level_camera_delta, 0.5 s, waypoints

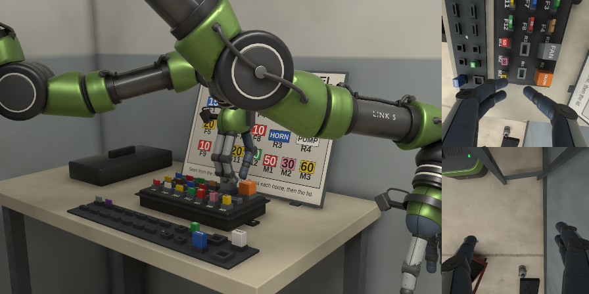R 303 370 687, 0 100 0, 66 0 75, 126, tips 0 -75 146, 12 74 147, -12 74 147. L 28 270 960, -1 100 -4, 63 3 77, 26, tips 0 22 145, 12 -20 147, -12 -22 146. Base. Camera 376, 0 22 98, 100 1 0

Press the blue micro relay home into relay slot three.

R500500500500500500500 L444504387506500497481t500492498i500507499m500506499 B500500500
